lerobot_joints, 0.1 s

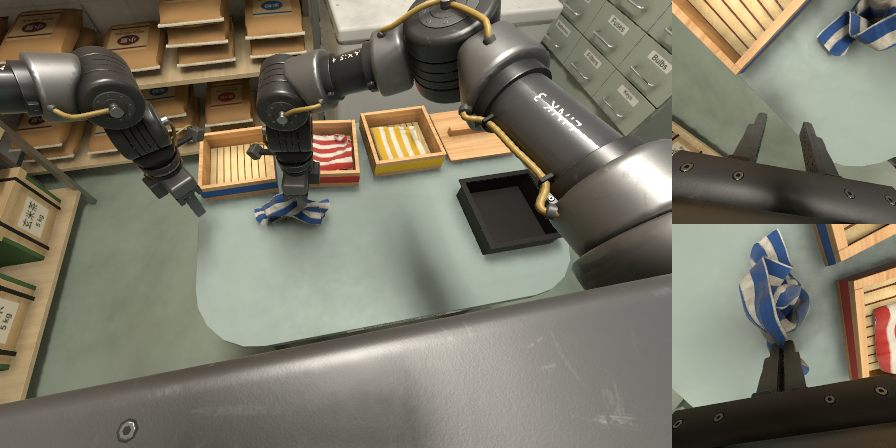R joints 89 -3 -114 77 -66 4 94, 520 -7 91, 0 0 -100, 98 -22 0, 4. L joints 96 27 -118 96 -64 2 104, 531 226 122, 0 0 -100, -82 -57 0, 41. Torso joints 803. Camera 115 -11 681, 48 -9 -87, -18 -98 0
{"right_j1.pos": 88.8, "right_j2.pos": -3.0, "right_j3.pos": -114.0, "right_j4.pos": 77.2, "right_j5.pos": -66.3, "right_j6.pos": 4.2, "right_j7.pos": 94.1, "right_grip.pos": 3, "left_j1.pos": 95.7, "left_j2.pos": 26.9, "left_j3.pos": -118.2, "left_j4.pos": 96.4, "left_j5.pos": -63.8, "left_j6.pos": 2.4, "left_j7.pos": 103.6, "left_grip.pos": 37, "t1.pos": 803.1}

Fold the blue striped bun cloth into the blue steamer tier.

{"right_j1.pos": 90.6, "right_j2.pos": -1.1, "right_j3.pos": -112.0, "right_j4.pos": 80.9, "right_j5.pos": -68.3, "right_j6.pos": 4.1, "right_j7.pos": 97.8, "right_grip.pos": 2, "left_j1.pos": 95.7, "left_j2.pos": 26.9, "left_j3.pos": -118.2, "left_j4.pos": 96.4, "left_j5.pos": -63.8, "left_j6.pos": 2.4, "left_j7.pos": 103.6, "left_grip.pos": 37, "t1.pos": 803.1}
